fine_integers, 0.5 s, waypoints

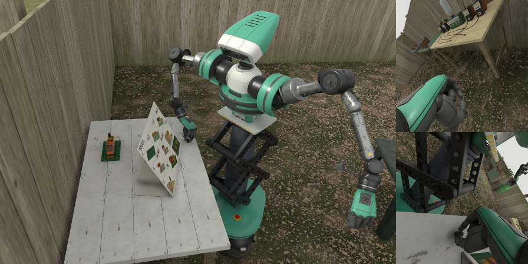R 245 -182 19, 25 11 -96, -39 92 0, 5, tips 15 32 125, 16 59 126, 7 44 74, -10 40 66, -21 39 59. L 255 734 174, -1 0 -100, -90 -43 1, 0, tips 17 -37 106, 18 -57 108, 6 -43 74, -10 -40 66, -21 -39 59. Base. Camera 1157 872 1001, -57 -61 -55, -75 65 5
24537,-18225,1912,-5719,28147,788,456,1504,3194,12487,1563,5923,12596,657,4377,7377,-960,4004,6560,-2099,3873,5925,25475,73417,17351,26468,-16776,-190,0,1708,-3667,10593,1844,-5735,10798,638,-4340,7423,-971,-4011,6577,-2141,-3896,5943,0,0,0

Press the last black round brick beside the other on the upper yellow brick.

24570,-18336,3685,-5719,28148,784,18,1704,4994,11787,1863,4223,11896,662,4390,6857,-955,4001,6043,-2001,3978,5457,25485,73418,17348,26467,-16776,-192,28,1707,-3738,10554,1819,-5775,10815,632,-4350,7469,-973,-4012,6580,-2113,-3925,5930,2,-2,-1
